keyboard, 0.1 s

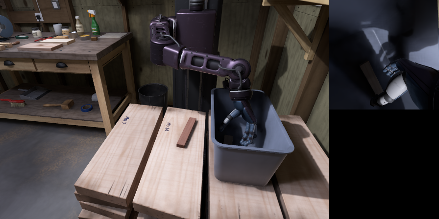R 200 402 484, -53 79 -32, 85 48 -23, 68, tips 13 -1 105, 18 80 106, 3 79 106, -10 80 102, -23 80 90. Camera 1262, -2 53 85, 100 3 0

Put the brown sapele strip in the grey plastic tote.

> d2 r21 s1 l2 z2
